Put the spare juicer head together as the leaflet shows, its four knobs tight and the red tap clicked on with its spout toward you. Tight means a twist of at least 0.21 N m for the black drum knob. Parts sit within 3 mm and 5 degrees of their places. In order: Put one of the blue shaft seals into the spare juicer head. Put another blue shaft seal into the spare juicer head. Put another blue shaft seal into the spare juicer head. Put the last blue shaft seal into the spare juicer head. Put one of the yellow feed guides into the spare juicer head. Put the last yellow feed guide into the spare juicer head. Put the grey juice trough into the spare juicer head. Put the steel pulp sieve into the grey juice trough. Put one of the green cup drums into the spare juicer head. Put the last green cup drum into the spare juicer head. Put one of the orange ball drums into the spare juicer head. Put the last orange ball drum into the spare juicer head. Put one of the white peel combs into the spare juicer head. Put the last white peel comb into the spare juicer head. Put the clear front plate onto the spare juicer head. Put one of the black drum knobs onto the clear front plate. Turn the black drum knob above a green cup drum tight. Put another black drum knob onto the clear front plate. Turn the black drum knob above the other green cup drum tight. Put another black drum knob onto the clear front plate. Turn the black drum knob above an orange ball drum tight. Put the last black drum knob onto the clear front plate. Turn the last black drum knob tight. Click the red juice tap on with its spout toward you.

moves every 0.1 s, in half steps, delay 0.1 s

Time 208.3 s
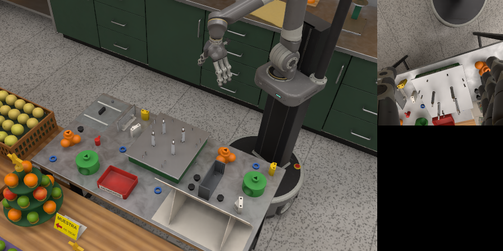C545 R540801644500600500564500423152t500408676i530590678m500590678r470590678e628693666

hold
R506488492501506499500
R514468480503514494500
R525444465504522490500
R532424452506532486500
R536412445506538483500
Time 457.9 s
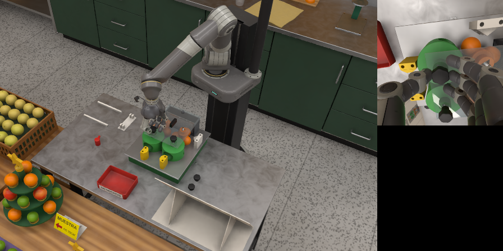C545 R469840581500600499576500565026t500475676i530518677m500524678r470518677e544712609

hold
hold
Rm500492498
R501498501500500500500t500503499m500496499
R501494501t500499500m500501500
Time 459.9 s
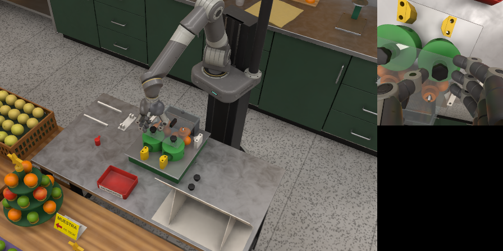C545 R469837581499600500400499505041t500467676i530531678m500531678r470531678e527703629

R501500501501396499500
R500500500501396499500
R500500500500394500500
R499500501500394500500
R499498501500396500500
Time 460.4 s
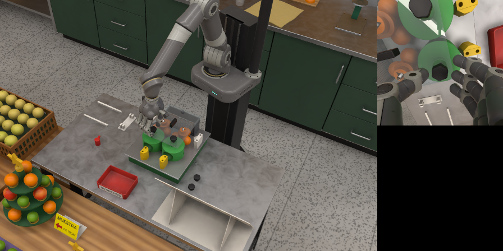C545 R469837581500600500444500417041t500467676i530531678m500531678r470531678e522703633

R500498500500396500500
R500500500500394500500
R500500500500394500500
R500500500500398500500
R500500500500400500500
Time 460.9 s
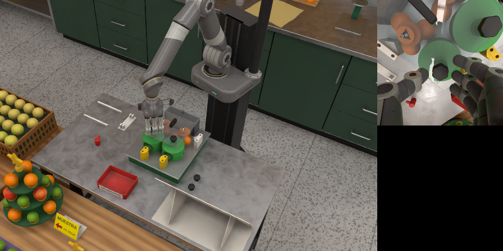C545 R469837581500600500541500409041t500467676i530531678m500531678r470531678e518702637

R500500500500400500500
R500500500500406500500
R500500500500442500500
hold
hold
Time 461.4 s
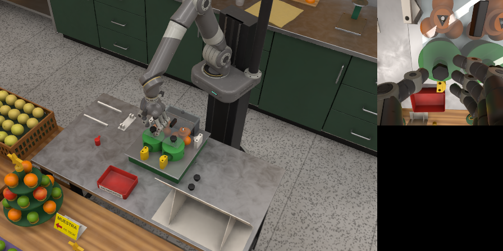C545 R469837581500600500588500452041t500467676i530531678m500531678r470531678e515702639

hold
R499506501t500505500i500495500m500494500r500492500
R499512501r500490500
R500514500500502500500t500505500i500495500m500494500r500495500
R500512500500504500500t500505500i500495500m500494500r500495500
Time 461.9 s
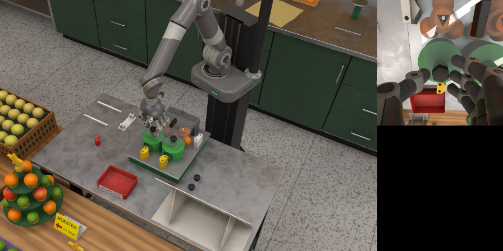C545 R469839581500600500587500451032t500471676i530526678m500526678r470523678e514703638

R500508500500510500500t500505500i500495500m500494500
R500502500500522500500t500502500i500499500m500499500r500499500
R500500500500556500500t500502499m500498499
R500502500500590500500t500505498i500499499m500496498r500499499e520500483
R500500500500602500500t500507498i500497499m500494498r500497499
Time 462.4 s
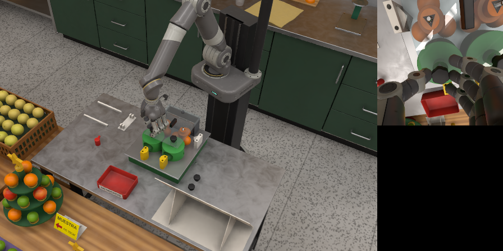C545 R469840581500600500559500419028t500474676i530523678m500525679r470522678e516703636

R500500500500604500500t500506498
R500500500500606500500t500507498m500494499
R500500500500606500500i500498500r500498500
R500500500500606500500m500493498
R499500499500606500500t500507498
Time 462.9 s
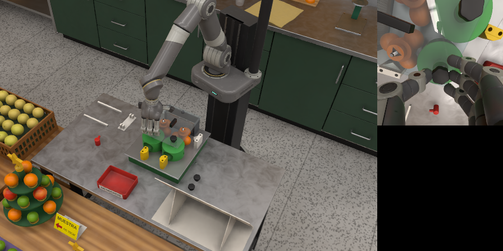C545 R469840581500600500462500407027t500475676i530520677m500525679r470518677e521703632

R499500499500604500500r500499500
R499500499500604500500
R499500499500606500500
R497500500500606500500
R499500501500606500500
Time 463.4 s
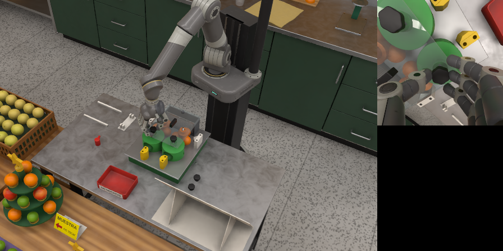C545 R469840581500600500401500484026t500475676i530519677m500524678r470518677e526704627

R499500501500608500500e524506476
R499500501500610500500
R499500501500610500500
R499500501500610500500
R499500501500610500500
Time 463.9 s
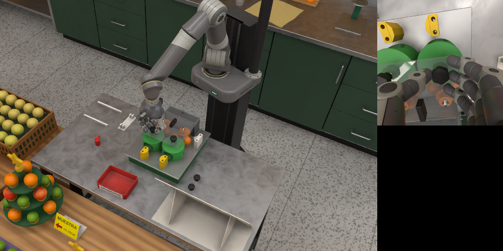C545 R469840581500600500438500578026t500475676i530519677m500524678r470518677e532706621

R499500501500612500500
R499500501500612500500
R499500501500610500500
R499500501500610500500
R500500503500610500500
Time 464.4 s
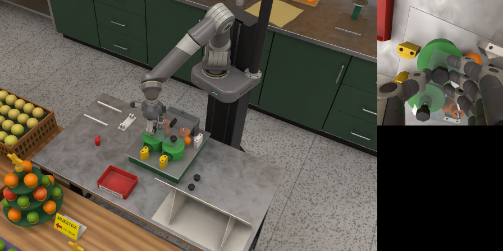C545 R469840581500600500539500592026t500475676i530519677m500524678r470518677e540710613

R500500503500610500500
R500500500500588500500
R500500500500544500500
Ri500499500r500499500
Rt500506498
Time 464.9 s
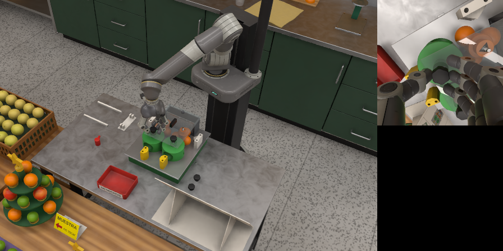C545 R469840581500600499586501551026t500475676i530519677m500525678r470517677e547715606

Rt500504499i500501500m500494499r500501500
Rt500502499i500501500m500497499r500501500
R501496501t500501500m500499500
R501492501500498500500t500499500i500501500m500501500r500501500
R500490500500490500500t500498500i500503500m500503500r500503500
R500488500500466500500t500497500i500504500m500504500r500504500
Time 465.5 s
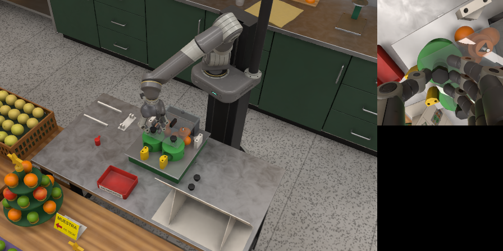C545 R469839581500600500585500553029t500473676i530520677m500526679r470518677e547714607

R500490503500426500500t500493499i500509500m500507499r500511500
R499492501500398500500t500494500i500508501m500504500r500510501
R499496501500390500500i500507501r500508501
R500498500500390500500
R501500499501390501500i500502500r500502500
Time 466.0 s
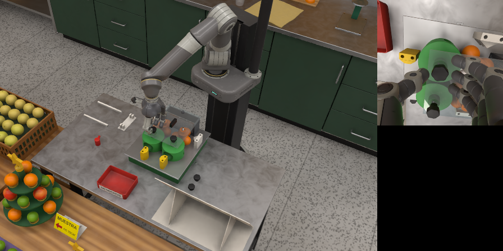C545 R469837581500600500519500598041t500467676i530529678m500532678r470529678e538707617

R500500500500388500500
R500498500500388500500
R500498500500390500500r500501500
R501500501500390500500
R500500500500390500500
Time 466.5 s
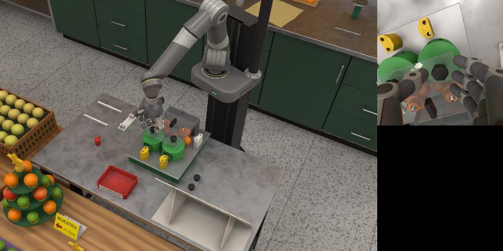C545 R469837581500600500422500563041t500467676i530531678m500531678r470531678e531704625

R499500501500394500500
R499500501500396500500
R500500500500396500500
R500500500500394500500
R500500500500394500500
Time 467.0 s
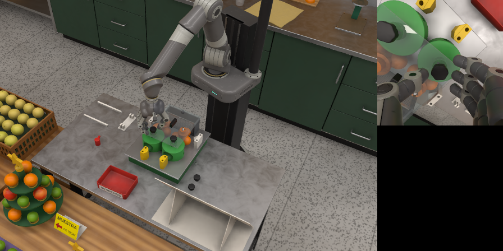C545 R469837581500600500406499465041t500467676i530531678m500531678r470531678e525703630

R500500500500394500500
R500500500500396500500
R500498500500396500500
R500498500500394500500
R500500500501394501500e490500507
